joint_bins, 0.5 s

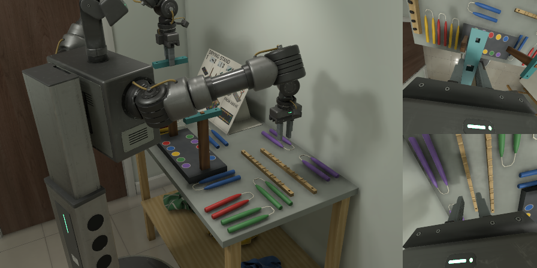R joints 110 40 -124 92 -69 15 68, 558 -360 141, 0 0 -100, -95 30 0, 28. L joints 138 15 -102 115 -69 42 -4, 404 88 372, 0 0 -100, -29 -96 0, 27. Torso joints 721. Base. Camera -570 -1146 904, 59 65 -48, 72 -69 -4

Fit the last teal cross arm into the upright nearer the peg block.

128 128 128 127 128 128 128 66 120 129 128 136 131 118 134 1 128 128 128 128
